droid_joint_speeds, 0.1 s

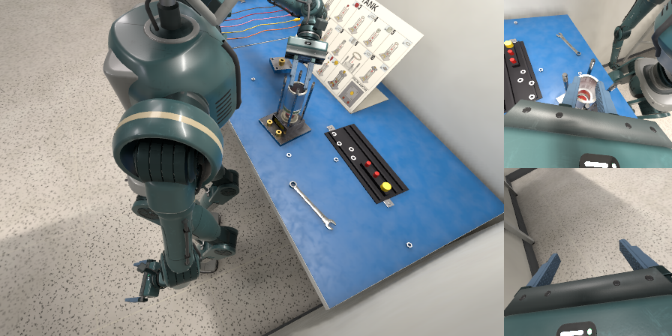R joints 1 24 -114 36 -79 43 -166, -183 -311 478, -82 -1 -57, -1 100 0, 110. L joints 82 73 -79 125 -45 59 -61, 329 129 1071, -14 -81 -57, -98 18 -1, 30. Torso joints 406. Base. Camera 165 -491 1568, 6 55 -84, 100 2 9

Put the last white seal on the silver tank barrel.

[0.00, 0.00, 0.00, 0.00, 0.00, 0.00, 0.00, 0.00, 0.00, 0.00, 0.00, 0.00, 0.00, 0.00, 0.00, 0.80, 0.000, 0.000, 0.000, 0.00]
